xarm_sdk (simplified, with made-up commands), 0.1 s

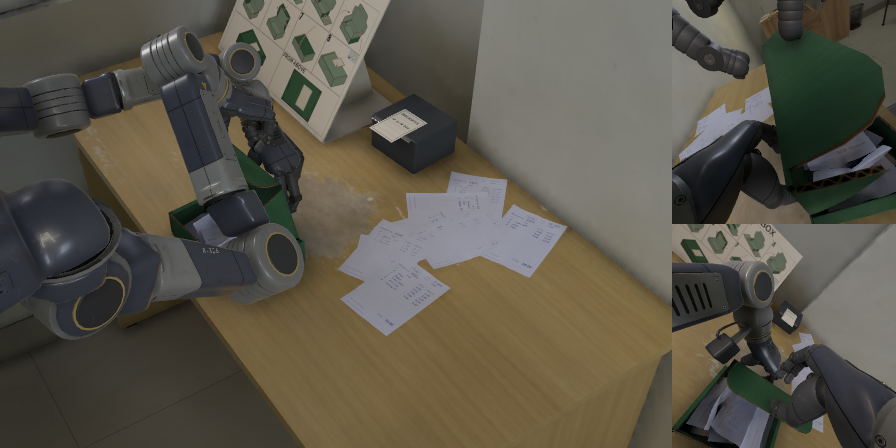R 510 -5 199, -3 0 -100, 99 -14 -3, 29, tips 15 25 124, 24 69 125, 6 69 126, -10 40 66, -21 39 59. L 566 10 44, -17 0 -98, 2 100 0, 55, tips 15 -12 124, 23 -82 125, 6 -82 125, -10 -40 66, -22 -39 60. Base. Camera -221 -884 1060, 54 51 -67, 68 -73 0
right.set_servo_cartesian([509.5, -5.2, 199.2, -178.1, 0.2, 82.0])
right.set_gripper_position(256)
right.move_thumb(14.9, 25.2, 123.9)
right.move_index(23.6, 69.0, 125.2)
right.move_middle(6.1, 69.3, 125.5)
right.move_ring(-10.0, 39.8, 66.4)
right.move_little(-21.1, 39.3, 59.5)
left.set_servo_cartesian([566.1, 10.0, 43.9, -180.0, -10.1, 179.1])
left.set_gripper_position(483)
left.move_thumb(15.0, -12.1, 124.4)
left.move_index(23.5, -81.8, 125.4)
left.move_middle(6.1, -81.5, 125.4)
left.move_ring(-9.9, -40.1, 65.8)
left.move_little(-21.5, -39.0, 59.7)
base.move(0.0, 0.0, 0.0)

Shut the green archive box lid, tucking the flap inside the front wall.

right.set_servo_cartesian([478.2, -1.2, 177.3, -183.1, 0.0, 82.1])
right.set_gripper_position(261)
right.move_thumb(15.0, 24.5, 124.0)
right.move_index(23.6, 68.5, 125.4)
right.move_middle(6.1, 68.9, 125.2)
right.move_ring(-10.0, 39.8, 66.6)
right.move_little(-20.8, 39.3, 59.5)
left.set_servo_cartesian([566.4, 10.0, 43.2, -180.0, -10.1, 179.0])
left.move_thumb(15.1, -12.2, 124.5)
left.move_index(23.4, -81.7, 125.5)
left.move_middle(6.0, -81.8, 125.3)
left.move_ring(-9.9, -40.0, 65.8)
left.move_little(-21.4, -39.5, 59.0)
